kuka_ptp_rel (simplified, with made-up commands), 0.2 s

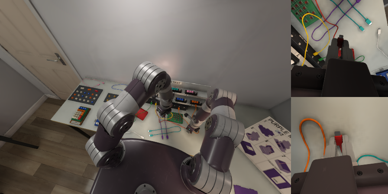R joints 13 63 24 92 -43 4 158, 384 -276 13, -5 -4 -100, -79 61 2, 15. L joints -33 35 18 101 5 25 -101, 384 -31 204, -2 -3 -100, -76 64 -1, 11. Torso joints 838. Base. Camera 15 14 904, 57 13 -81, 22 -98 0

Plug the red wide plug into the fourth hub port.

R: PTP_REL {A1 0.02, A2 -0.43, A3 -0.91, A4 1.30, A5 0.41, A6 0.04, A7 -0.69}
R: GRIP(0.0)
L: GRIP(0.2)
